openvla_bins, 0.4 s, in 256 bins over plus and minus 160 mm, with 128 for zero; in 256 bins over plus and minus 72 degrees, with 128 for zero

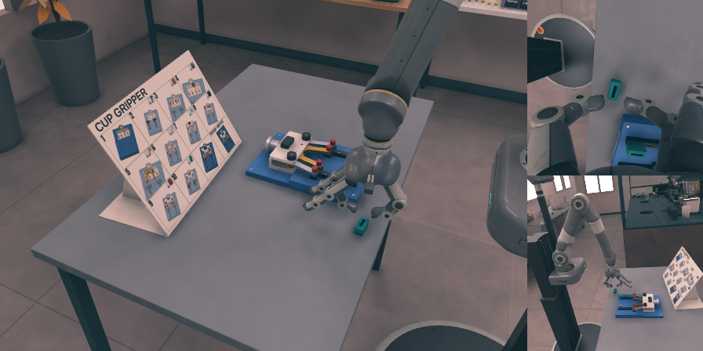R 226 84 1024, -2 81 59, -95 -21 25, 29, tips 0 -28 158, 30 121 160, 0 24 159, -30 122 159. Base. Camera 750, 0 -79 -61

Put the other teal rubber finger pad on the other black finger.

128 128 128 131 144 138 49 128 128 128 128 128 128 128 129 129 128 129 127 128 128 128
